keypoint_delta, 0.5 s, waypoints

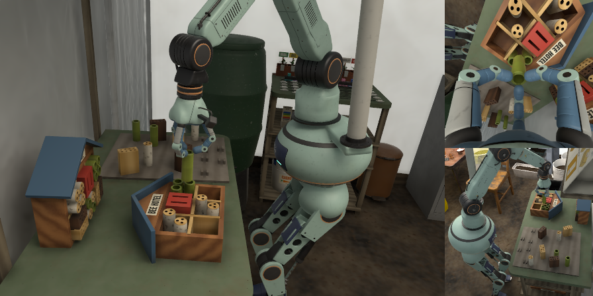R -61 393 793, 0 100 0, -99 0 -14, 23, tips 0 -20 132, 17 9 132, -16 9 132. Base. Camera 581, 3 43 90, 100 -7 0

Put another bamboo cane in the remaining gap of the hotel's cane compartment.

R507512489486500498515500502t500504498i493497496m505495496 B500500500
